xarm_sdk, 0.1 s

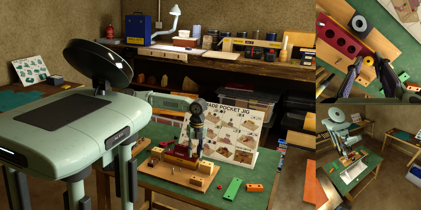R 583 -209 942, 0 0 -100, 64 -77 0, 33. Base. Camera -629 -658 1691, 82 45 -36, 49 -87 2
arm.set_servo_cartesian([583.3, -208.6, 942.3, -179.9, -0.1, 39.8])
arm.set_gripper_position(232)
base.move(0.0, 0.0, 0.0)

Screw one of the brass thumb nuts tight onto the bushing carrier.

arm.set_servo_cartesian([583.3, -208.3, 942.4, -179.9, -0.1, 64.8])
base.move(0.0, 0.2, 0.0)
